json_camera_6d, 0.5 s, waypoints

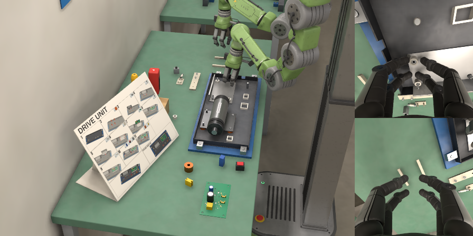R 223 -368 2331, 1 79 61, -58 50 -64, 21, tips 19 -19 146, 18 19 147, -18 19 147, -18 -19 147. L 244 -175 2211, -11 76 64, -37 57 -74, 21, tips 18 21 146, 18 -17 146, -18 -11 146, -18 10 146. Base. Camera 1246, -2 -79 -61
{"right": {"position": [0.223, -0.368, 2.331], "rotation": [0.811, 0.347, -0.471, -0.585, 0.500, -0.638], "gripper": 0.021, "thumb": [0.019, -0.019, 0.146], "index": [0.018, 0.019, 0.147], "middle": [-0.018, 0.019, 0.147], "ring": [-0.018, -0.019, 0.147]}, "left": {"position": [0.244, -0.175, 2.211], "rotation": [0.923, 0.318, -0.216, -0.368, 0.569, -0.735], "gripper": 0.021, "thumb": [0.018, 0.021, 0.146], "index": [0.018, -0.017, 0.146], "middle": [-0.018, -0.011, 0.146], "ring": [-0.018, 0.010, 0.146]}, "base": [0.000, 0.000, 0.000]}

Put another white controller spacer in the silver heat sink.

{"right": {"position": [0.223, -0.368, 2.331], "rotation": [0.811, 0.347, -0.471, -0.585, 0.501, -0.638], "gripper": 0.022, "thumb": [0.019, -0.019, 0.146], "index": [0.018, 0.019, 0.146], "middle": [-0.018, 0.020, 0.147], "ring": [-0.018, -0.019, 0.147]}, "left": {"position": [0.243, -0.186, 2.202], "rotation": [0.923, 0.319, -0.215, -0.368, 0.569, -0.735], "gripper": 0.024, "thumb": [0.018, 0.023, 0.147], "index": [0.018, -0.018, 0.146], "middle": [-0.018, -0.016, 0.146], "ring": [-0.018, 0.015, 0.146]}, "base": [0.000, 0.000, 0.000]}
